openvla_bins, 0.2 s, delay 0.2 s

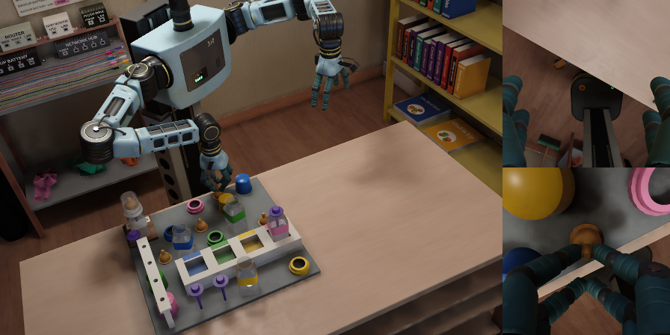R -102 52 1605, 11 76 64, -99 1 17, 6, tips 19 -10 131, 19 12 131, -19 6 130, -19 -6 130. L 242 -224 1549, 11 76 64, -60 57 -56, 112, tips 19 66 131, 19 -66 131, -19 -66 131, -19 66 131. Base. Camera 1107, -11 -76 -64

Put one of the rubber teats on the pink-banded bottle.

129 116 114 128 128 128 0 128 128 128 128 128 128 128 128 128 128 128 128 128 128 128 128 128 128 255 128 128 128 128 128 128 128 128 128 128 128 128 128 128 128
